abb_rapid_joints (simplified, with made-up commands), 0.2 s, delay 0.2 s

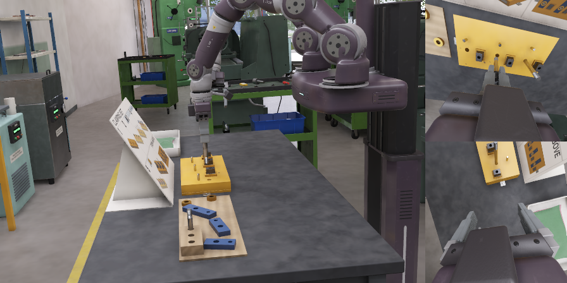R joints 37 27 40 77 31 55 -149, 411 -338 202, 7 48 -87, 100 -3 6, 94. L joints -30 45 18 84 0 33 32, 446 -35 142, -1 1 -100, 4 -100 -1, 11. Torso joints 823. Base. Camera 445 1486 506, -2 -97 -24, -100 3 -6
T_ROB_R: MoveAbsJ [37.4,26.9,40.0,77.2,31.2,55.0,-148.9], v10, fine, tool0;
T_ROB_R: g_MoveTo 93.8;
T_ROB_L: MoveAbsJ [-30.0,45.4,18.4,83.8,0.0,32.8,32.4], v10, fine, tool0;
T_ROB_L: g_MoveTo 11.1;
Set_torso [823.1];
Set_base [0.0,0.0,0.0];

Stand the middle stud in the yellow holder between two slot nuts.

T_ROB_R: MoveAbsJ [37.4,27.0,40.0,77.2,31.3,55.1,-148.9], v10, fine, tool0;
T_ROB_L: MoveAbsJ [-30.3,47.7,19.2,82.5,0.5,30.5,32.3], v50, fine, tool0;
T_ROB_L: g_MoveTo 6.8;
Set_base [-0.2,0.0,0.0];
